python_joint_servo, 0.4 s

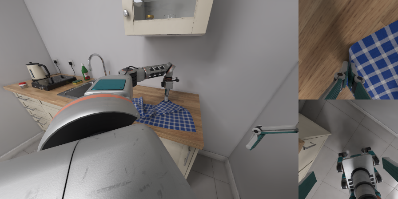R joints 118 5 -87 93 -102 115 -129, 416 44 1132, 0 0 -100, 0 -100 0, 144. L joints 98 71 -98 63 -122 108 -61, 531 706 944, 1 0 -100, -30 -95 0, 2. Torso joints 282. Camera 87 82 1392, 35 78 -51, 91 -41 0
right.servo_j([2.056, 0.090, -1.519, 1.620, -1.776, 2.004, -2.249])
right.gripper.move(0.144)
left.servo_j([1.717, 1.244, -1.713, 1.094, -2.127, 1.885, -1.062])
left.gripper.move(0.002)
torso.move(0.282)

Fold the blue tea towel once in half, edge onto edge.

left.servo_j([1.736, 1.247, -1.715, 1.109, -2.140, 1.912, -1.064])
left.gripper.move(0.000)
